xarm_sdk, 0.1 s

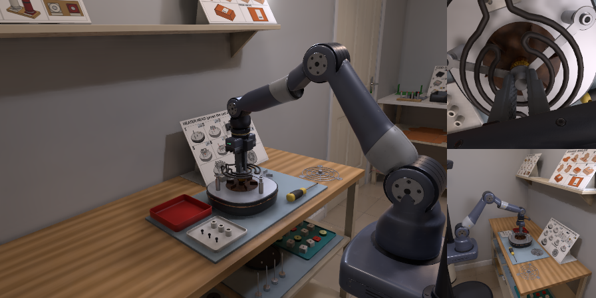R 608 5 142, 1 0 -100, -2 -100 0, 15. Base. Camera -108 803 571, 67 -67 -31, -72 -69 -5
arm.set_servo_cartesian([608.0, 4.6, 142.0, -179.8, -0.8, -1.1])
arm.set_gripper_position(115)
base.move(0.0, 0.0, 0.0)

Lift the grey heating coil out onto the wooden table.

arm.set_servo_cartesian([608.2, 4.9, 146.1, -179.8, -0.8, -1.1])
arm.set_gripper_position(0)
base.move(0.0, 0.1, 0.0)
